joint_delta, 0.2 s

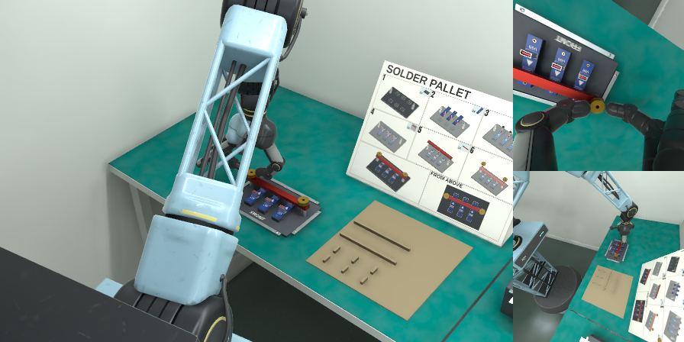R joints -8 51 20 91 -15 40 -67, 737 301 52, -2 11 -99, -16 98 11, 23, tips 0 -25 157, 30 124 157, 0 22 160, -30 123 159. Torso joints 497. Camera -319 -404 1022, 67 43 -61, 50 -86 -6

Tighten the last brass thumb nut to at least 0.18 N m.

R543529570471432559281500t500500500i500500500m500500500r500502498
